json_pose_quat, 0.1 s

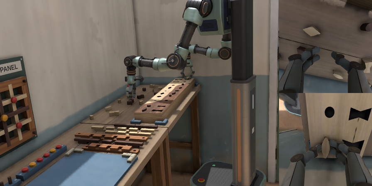R 397 -264 77, 0 0 -100, 95 31 0, 17, tips 0 -17 146, 12 17 146, -12 16 147. L 509 341 70, 9 1 -100, -43 90 -3, 29, tips 0 24 146, 12 -22 147, -12 -22 147. Base. Camera -628 1796 534, 58 -78 -23, -81 -57 -9
{"right": {"position": [0.397, -0.264, 0.077], "rotation": [0.000, -0.588, -0.809, 0.000], "gripper": 0.017, "thumb": [0.000, -0.017, 0.146], "index": [0.012, 0.017, 0.146], "middle": [-0.012, 0.016, 0.147]}, "left": {"position": [0.509, 0.341, 0.070], "rotation": [0.044, -0.224, 0.974, -0.005], "gripper": 0.029, "thumb": [0.000, 0.024, 0.146], "index": [0.012, -0.022, 0.147], "middle": [-0.012, -0.022, 0.147]}, "base": [0.000, 0.000, 0.000]}

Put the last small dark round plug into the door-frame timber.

{"right": {"position": [0.396, -0.265, 0.083], "rotation": [0.000, -0.588, -0.809, 0.001], "gripper": 0.021, "thumb": [0.000, -0.021, 0.146], "index": [0.012, 0.020, 0.146], "middle": [-0.012, 0.019, 0.147]}, "left": {"position": [0.510, 0.341, 0.070], "thumb": [0.000, 0.023, 0.146], "index": [0.012, -0.022, 0.146]}}
